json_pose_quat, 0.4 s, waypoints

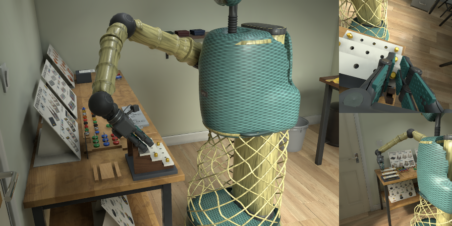R 613 260 136, -63 11 -77, 17 98 0, 13. Base. Camera 1031 1366 711, -40 -84 -36, -90 44 -3
{"arm": {"position": [0.613, 0.260, 0.136], "rotation": [0.339, -0.082, -0.937, -0.030], "gripper": 0.013}, "base": [0.000, 0.000, 0.000]}

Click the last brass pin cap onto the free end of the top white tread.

{"arm": {"position": [0.613, 0.260, 0.133], "rotation": [0.339, -0.083, -0.937, -0.029], "gripper": 0.000}}
